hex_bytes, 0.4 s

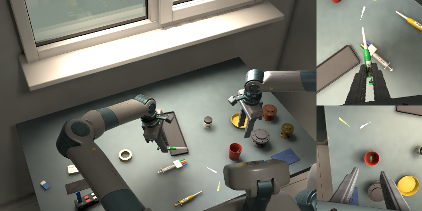R 347 1297 1124, -1 100 0, -26 0 97, 50. L 33 1373 1091, 31 95 0, -22 8 -97, 13. Camera 2231, 0 72 70, 100 0 0

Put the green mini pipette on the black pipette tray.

7FA7FD7EC8008008019BC7CC61083B74D73DB6FFFD
